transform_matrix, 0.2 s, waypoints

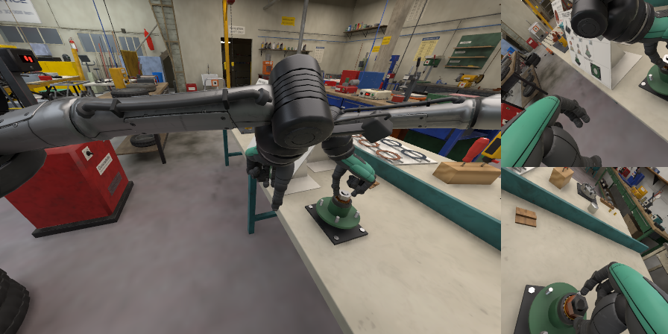R 471 -340 121, 0 1 -100, -30 -95 -1, 20, tips 10 23 124, 17 72 126, 7 44 64, -10 42 57, -22 42 51. L 405 -101 202, 0 1 -100, -100 9 0, 52, tips 15 -13 125, 24 -80 125, 7 -80 125, -10 -40 66, -22 -39 59. Base. Camera 151 -14 429, 83 -13 -53, -14 -99 2
right matrix: 0.953 -0.304 0.001 0.471 -0.304 -0.953 0.005 -0.340 -0.001 -0.005 -1.000 0.121; gripper: 0.020; thumb: 0.010 0.023 0.124; index: 0.017 0.072 0.126; middle: 0.007 0.044 0.064; ring: -0.010 0.042 0.057; little: -0.022 0.042 0.051
left matrix: -0.089 -0.996 0.001 0.405 -0.996 0.089 0.014 -0.101 -0.014 0.000 -1.000 0.202; gripper: 0.052; thumb: 0.015 -0.013 0.125; index: 0.024 -0.080 0.125; middle: 0.007 -0.080 0.125; ring: -0.010 -0.040 0.066; little: -0.022 -0.039 0.059
base: 0.000 0.000 0.000

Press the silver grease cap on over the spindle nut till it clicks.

right matrix: 0.953 -0.303 0.000 0.471 -0.303 -0.953 0.007 -0.340 -0.002 -0.007 -1.000 0.126; gripper: 0.029; thumb: 0.013 0.016 0.124; index: 0.015 0.078 0.125; middle: 0.007 0.043 0.071; ring: -0.010 0.041 0.062; little: -0.022 0.040 0.057
left thumb: 0.016 -0.013 0.125; little: -0.021 -0.039 0.060
